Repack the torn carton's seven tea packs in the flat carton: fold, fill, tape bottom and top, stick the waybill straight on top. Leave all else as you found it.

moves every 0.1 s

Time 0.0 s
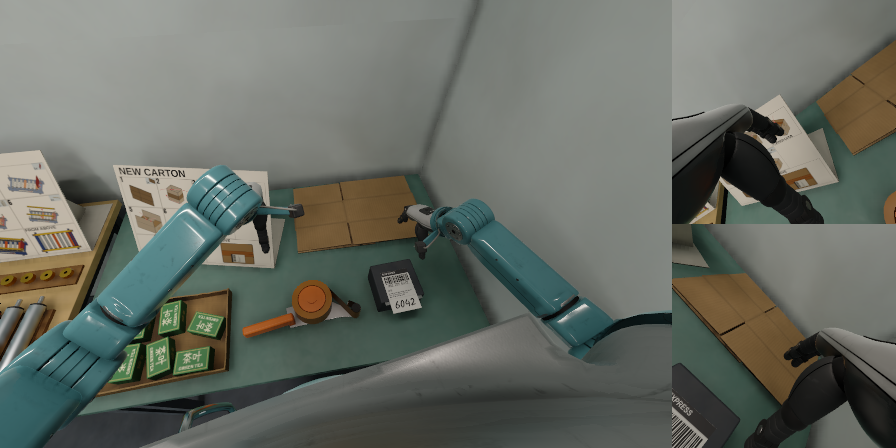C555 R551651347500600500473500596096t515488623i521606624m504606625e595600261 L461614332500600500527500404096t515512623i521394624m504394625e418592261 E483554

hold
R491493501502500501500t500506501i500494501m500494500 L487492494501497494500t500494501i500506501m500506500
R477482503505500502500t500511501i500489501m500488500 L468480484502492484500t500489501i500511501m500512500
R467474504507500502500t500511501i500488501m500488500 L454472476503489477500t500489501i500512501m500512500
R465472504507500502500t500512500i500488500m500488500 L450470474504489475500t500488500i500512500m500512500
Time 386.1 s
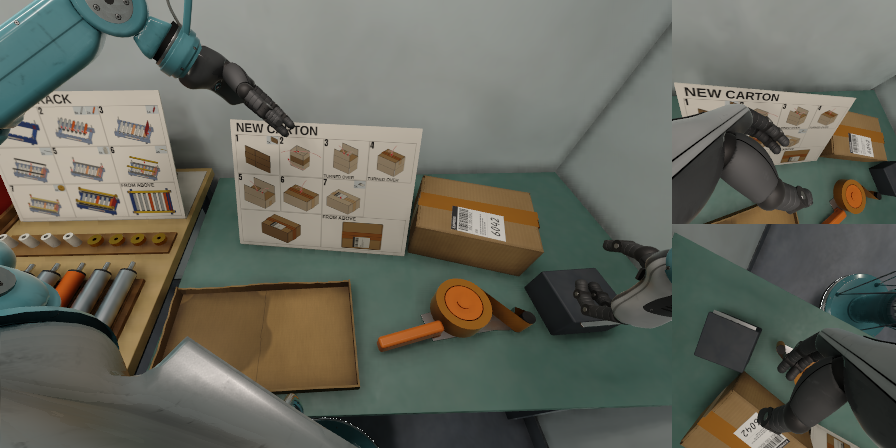C551 R595585297525553581485585449050t515514624i521579625m504579625e624533215 L479556347576551458496440420060t515490625i521416625m504416625e387545305 E528550

E498501
E482504
E453510
E420517
E397522
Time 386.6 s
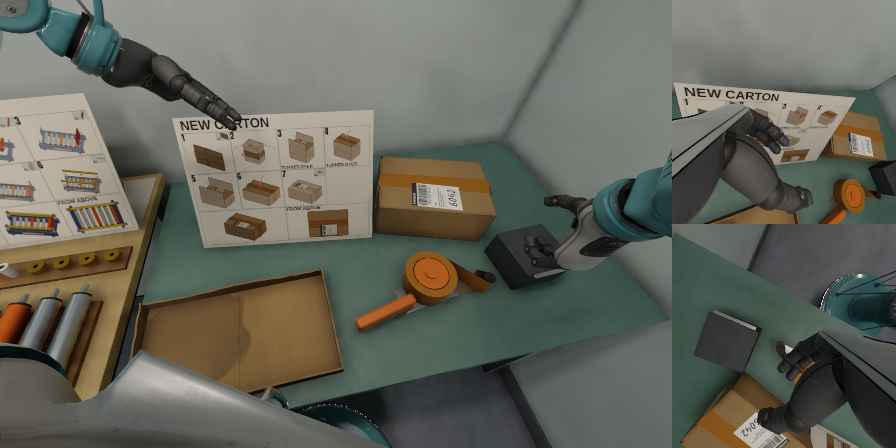C553 R582584313511553584494585447050t515514624i521579625m504579625e625532237 L459555343582550471509440420060t515490625i521416625m504416625e376544286 E518552

E391523
E405520
E435513
hold
hold
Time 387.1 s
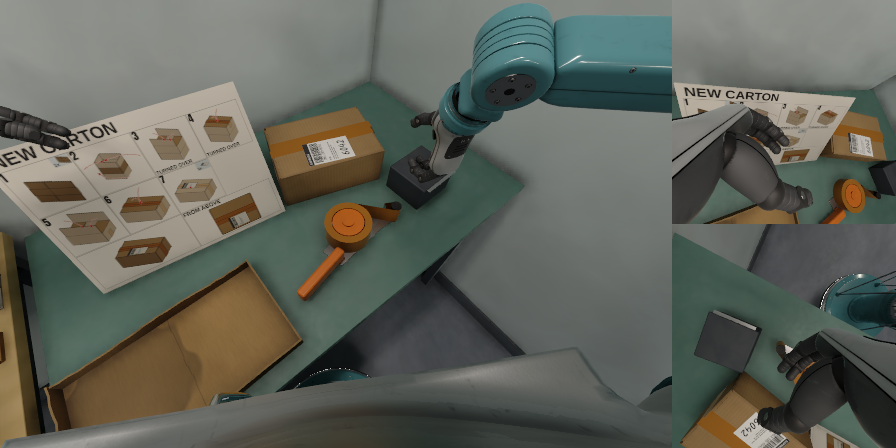C558 R536582343472553580518585450050t515514624i521579625m504579625e608530294 L412553315586550511544440433060t515490625i521416625m504416625e364542227 E492558

hold
hold
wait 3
E511500
E535500
E567500
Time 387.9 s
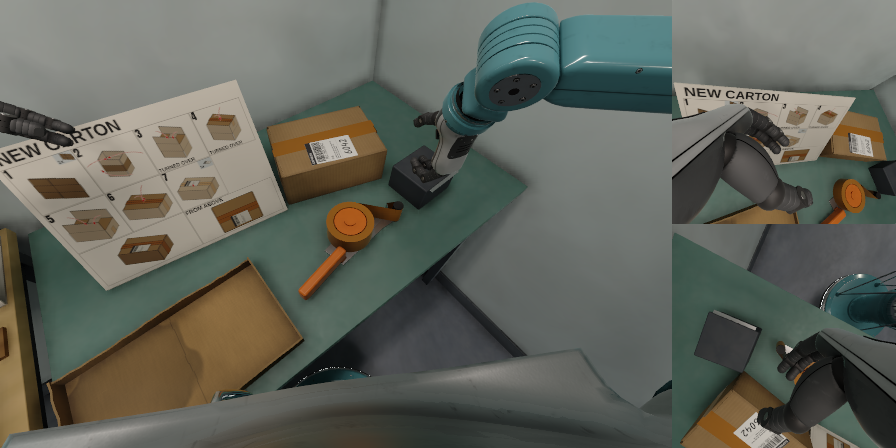C558 R538582342473553580517585450050t515514624i521579625m504579625e609530292 L414553316586550510543440432060t515490625i521416625m504416625e364542229 E493558

E598501
E622501
E636501
E638501
E626501
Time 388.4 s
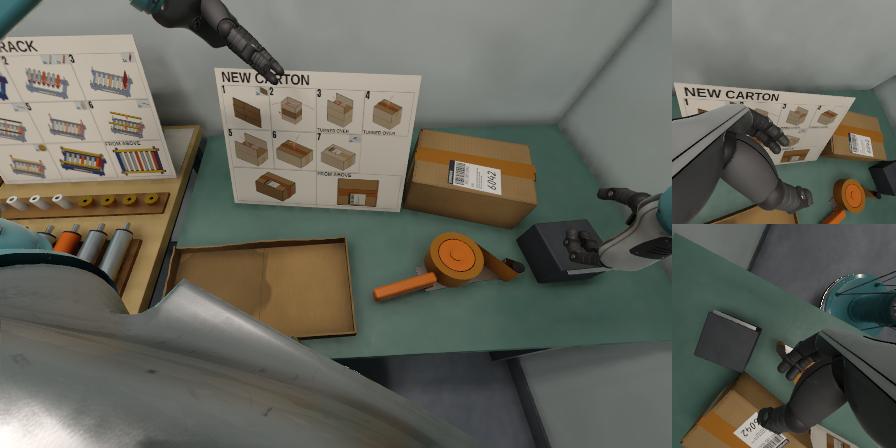C559 R598582294529553580482585450050t515514624i521579625m504579625e623530210 L485553350573550454491440420060t515490625i521416625m504416625e392542313 E531558

E602500
E569500
hold
hold
hold
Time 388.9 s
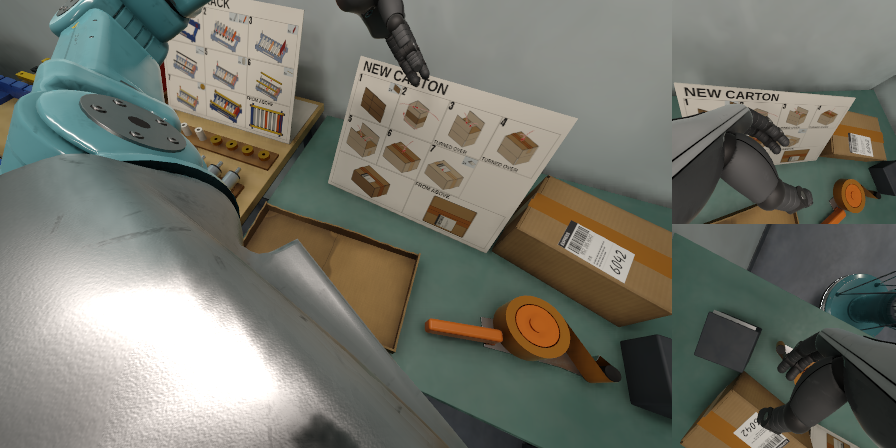C559 R615582252556553563465585460050t515514624i521579625m504579625e607530166 L530553347551550430463440429060t515490625i521416625m504416625e430542347 E553558

hold
hold
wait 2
E492498
E471491
E439481
